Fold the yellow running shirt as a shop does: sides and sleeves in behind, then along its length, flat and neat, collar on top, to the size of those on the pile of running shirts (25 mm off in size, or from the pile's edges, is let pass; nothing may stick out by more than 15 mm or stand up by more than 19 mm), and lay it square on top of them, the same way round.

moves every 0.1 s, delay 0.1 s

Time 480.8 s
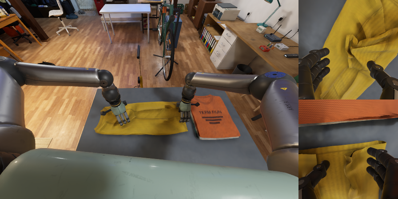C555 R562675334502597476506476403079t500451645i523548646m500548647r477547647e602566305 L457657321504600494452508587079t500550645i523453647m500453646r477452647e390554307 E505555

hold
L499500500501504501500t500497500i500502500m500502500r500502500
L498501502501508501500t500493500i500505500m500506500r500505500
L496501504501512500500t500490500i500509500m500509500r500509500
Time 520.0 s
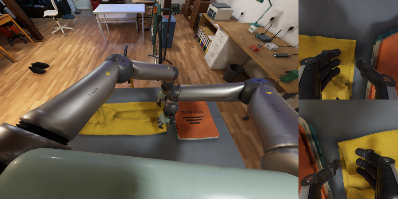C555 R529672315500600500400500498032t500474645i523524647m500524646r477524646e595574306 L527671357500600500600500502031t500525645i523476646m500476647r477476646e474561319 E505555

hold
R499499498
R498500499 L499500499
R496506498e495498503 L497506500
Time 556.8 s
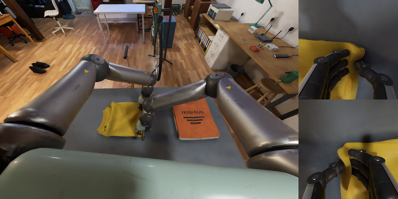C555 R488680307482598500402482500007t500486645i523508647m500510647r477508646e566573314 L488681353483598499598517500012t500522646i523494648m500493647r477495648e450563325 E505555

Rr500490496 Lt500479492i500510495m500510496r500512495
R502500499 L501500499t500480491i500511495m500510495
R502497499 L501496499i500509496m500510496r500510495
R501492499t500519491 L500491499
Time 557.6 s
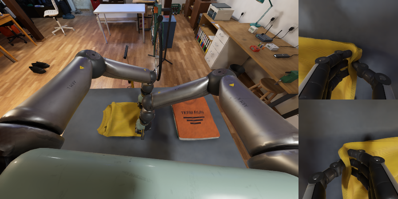C555 R488674306483598500402483500005t500487645i523507646m500510647r477507646e566570314 L488675353483599499599517500004t500516644i523499645m500494646r477500646e448560325 E505555

R499482499 L499482498500500499500
R499482499500500499500 L499482499i500507497
R499483499 L499483499
R500483499500500499500 L499482499500500499500
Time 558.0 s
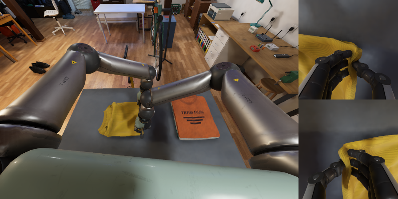C555 R488666306484599500401484500005t500487645i523507646m500510647r477507646e566564315 L487667353484599499599516500004t500516644i523499645m500494646r477500646e445554326 E505555

R500483498 L500483499
R499483499500500499500 L500483499m500511496r500509496
R499483499 L500482499
R500485499500500499500 L499484498500499499500
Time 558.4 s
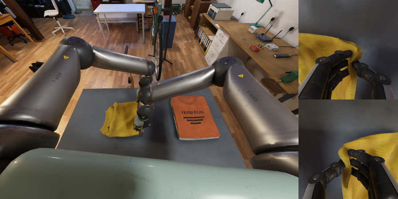C555 R488658306485599500401485500005t500487645i523507646m500510647r477507646e565559316 L487659353485599499599515499004t500516644i523499645m500494647r477500646e442548326 E505555

R500488499 L499488499
R500492499 L500493499m500511495r500509495
hold
R501499499 L501498499
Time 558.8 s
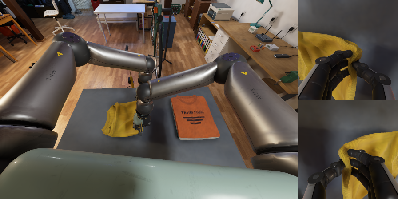C555 R488655306486599500401486500005t500487645i523507646m500510647r477507646e565557316 L487655353486599499599514500004t500516644i523500645m500494647r477500646e440546325 E505555

hold
L500499499
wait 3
R500498499 L500498499
R500494499e499493500 L500494499e503493500
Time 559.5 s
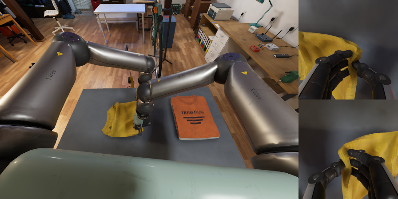C555 R488655306486599499401486500005t500487645i523507646m500510647r477507646e565556316 L487655353486599499599514500004t500516644i523499645m500494647r477500646e440546325 E505555

R500488499e499486500 L500487499e503487500
R501482498e500482500 L501481499e503483500
R501476498e501480500 L501476498e501480500
R500474499e501478500 L501474498e501479500
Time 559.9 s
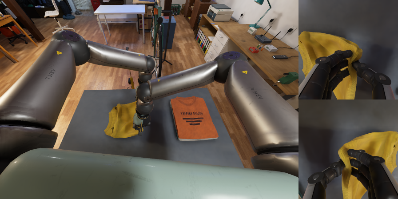C555 R488654306486599500401486500005t500487645i523507646m500510647r477507646e565556316 L487655353486599499599514500004t500516644i523499645m500494647r477500646e440546325 E505555

R500476499e500478500 L500476499e501479500
R500480499e500481500 L500481499e502482500
R501482499e500484500 L500482499e502484500
R501484499e500485500 L500484499e502485501
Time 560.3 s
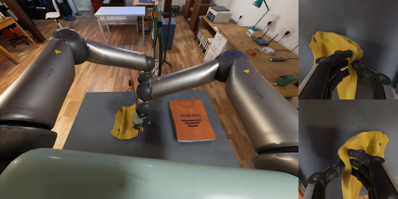C555 R488653306486599500401486500005t500487645i523507646m500510647r477507646e565555316 L487653353486599499599514500004t500516644i523499645m500494647r477500646e440545325 E505555

R500482499e500482500 L501481499e502483501
R500478498e500479500 L501477499e502480500
R501480498e501482500 L500480499e502483500
R501482498e501485500 L500483498e501485501
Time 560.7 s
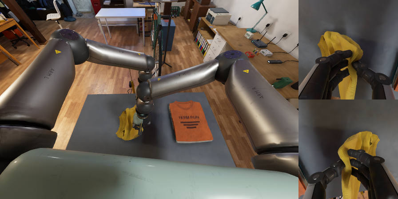C555 R488653306486599500401486500005t500487645i523507646m500510647r477507646e565555316 L487653353486599499599514500004t500516644i523499645m500494647r477500646e440545325 E505555

R500481499e500482500 L500481499e501482501
R500479499e500479500 L500478499e502480500
R500481499e500482500 L500481499e502483500
R500487498e500487500 L501486499e502487501
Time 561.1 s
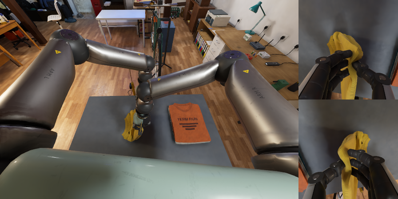C555 R488653306486599500401486500005t500487645i523507646m500510647r477507646e565556316 L487654353486599499599514500004t500516644i523499645m500494647r477500646e440545325 E505555

R500493499e500492500 Le503493501
R501498499
L500500498
hold
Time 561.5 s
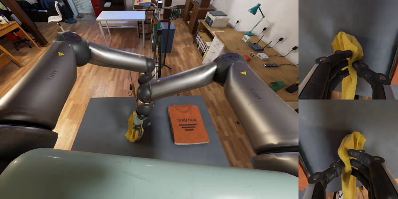C555 R488656306486599499401486500005t500487645i523507646m500510647r477507646e565556316 L487656353486599499599514500004t500516644i523499645m500494647r477500646e441546325 E505555

hold
hold
R500493498500500499500 L500493499
R500488499 L500487499500500499500r500509496
R500482499500500498500 L500482499500500498500
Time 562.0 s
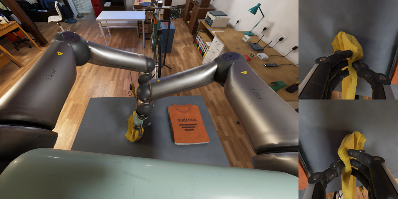C555 R488654306486599499401486500005t500487645i523507646m500510647r477507646e565555316 L487654353486599499599514500004t500516644i523499645m500494647r477500646e439544325 E505555

R500478498500500497500 L499478498500500497500
R499476498500500497500 L499476498500500497500
R500477499500500497500 L500476498500500498500
R500477499500500497500e494475499 L500476499500500498500
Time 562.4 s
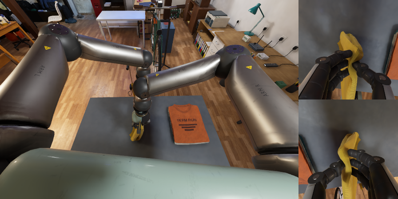C555 R488646306490599499401490500005t500487645i523507646m500510647r477507646e563550316 L487646353490600499600510500004t500516644i523499645m500494647r477500646e435540324 E505555

R500476499500500497500e491468497 L500476499500500497500
R500476499500500497500e492470496 L500476499500500497500
R500476498500500497500e494473495 L500476498500500498500e496483496
R500476498500500497500e494471494 L500475499500500498500e498477494
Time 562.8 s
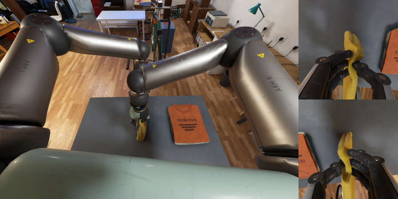C555 R488636306494600500400494500005t500487645i523507646m500510647r477507646e560538315 L487636353494600500600506500004t500516644i523500645m500494647r477500646e431534323 E505555

R500476499500500497500e495475494 L501476498500500498500e496481494
R500477499e497482495 L501477498500500497500e494487495
R500478499500500498500 L500477499500500497500
R501481499500500497500e496485495 L500481499500500498500
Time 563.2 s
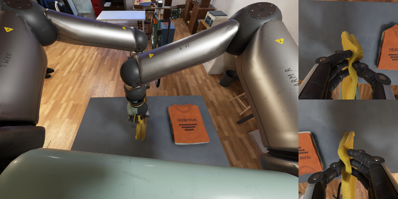C555 R487625306498600500400498500005t500487645i523507646m500510647r477507646e557527312 L487626353498600500600502500004t500516644i523500645m500494647r477501646e428526320 E505555

R500486499e496484494 L500486499
R500492499
R501497498 L501497499
hold
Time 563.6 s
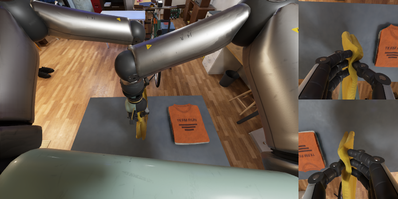C555 R487620306500600500400500500005t500487645i523507646m500510647r477507646e556521310 L487620353500600500600500500004t500516644i523500645m500494646r477501646e426523319 E505555

hold
hold
hold
hold
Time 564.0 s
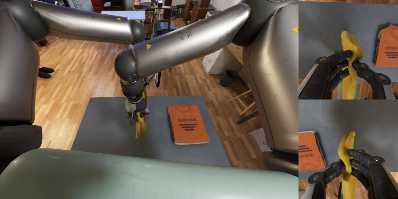C555 R487620306500600500400500500005t500487645i523507646m500510647r477507646e556521310 L486620353500600500600500500004t500516644i523500645m500494646r477501646e426523319 E505555

L501499498
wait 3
L501498498
hold
hold
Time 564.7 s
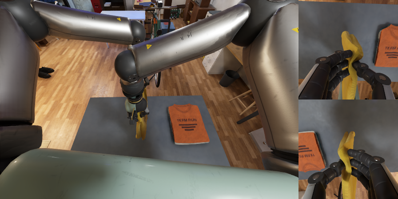C555 R487620306500600500400500500005t500487645i523507646m500510647r477507646e556521310 L487620353500600500600500500004t500516644i523500645m500494646r477501646e426523319 E505555

hold
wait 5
R503498500501498499500 L499498499500498499500
R506496501501495498500 L498496499500495498500
R508494502500491498500 L496495499501491497500
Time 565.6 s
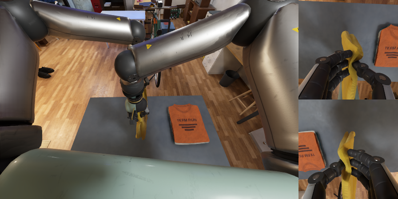C555 R488619307501600500400501498005t500487645i523507646m500510647r477507646e556520310 L486620353501600500600499502004t500516644i523500645m500494646r477501646e424523318 E505555

R510494503500489498500 L494494500501489497500
R511494504501489497500 L493493500500489497500
R512493504501489497500e500484493 L494493500500488497500
R512492504501488497500e499478490 L494493500501488497500
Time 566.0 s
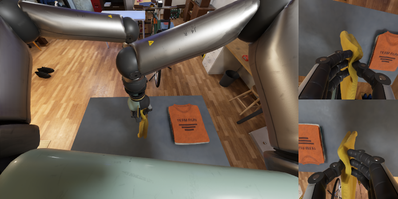C555 R492617308504600501401504484005t500487645i523507646m500510647r477507646e557518309 L484618353504600501599495516004t500516644i523500645m500494646r477501646e420524317 E505555

R511493504500488497500e500483491 L494493500501489497500
R512493506500488497500 L494492500501488497500
R512493508501488497500 L494493501501488497500
R511494509502489496500 L495494501502489497500
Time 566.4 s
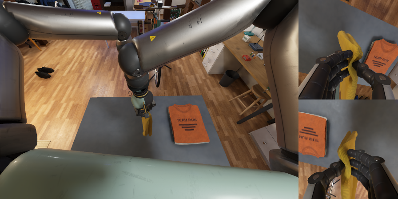C555 R497614312509600503407510464005t500487645i523507646m500510647r477507646e558509305 L481614354509600504593490536004t500516644i523500645m500494646r477501646e412524315 E505555

R510495509503489496500 L496495501503489496500
R509495509504489496500 L496495500503489496500t500483492
R510496510504489495500 L496495500503489496500i500506497
R510496510504490495500 L496495500504490495500
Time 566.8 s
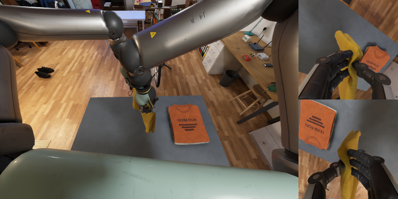C555 R501612317514599510415517450005t500487645i523507646m500510647r477507646e556505302 L478613355514599510585483550004t500516644i523500645m500494646r477501646e406525312 E505555

R510495511504490496500 L497495501504490495500
R510495512504489496500 L497495501503489496500
R511495513503489496500 L497495501503489496500
R511495512503489496500 L497495501504490496500
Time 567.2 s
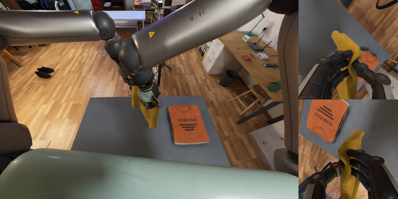C555 R505611322518597517425525439005t500487645i523507646m500510647r477507646e556503301 L477611356518597517576476561004t500516644i523500645m500494646r477501646e401527310 E505555

R511495512504489496500 L496496500504489496500
R509496512504490496500e498493495 L497496500503489495500
R509496513504490496500 L497495501503489495500
R509495514504489496500 L497495502504490496500
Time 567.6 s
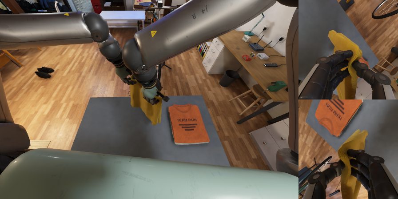C555 R509609328521595525437532429005t500487645i523506646m500510647r477507646e555500299 L475609357521595525563468571004t500516644i523500645m500494646r477502646e396528307 E505555

R509495514505489496500 L499495502505490496500e495499496
R509496516506490497500 L500495502506490497500
R509496516506490498500 L500495502506490498500
R508496517506490498500 L500496502506490498500
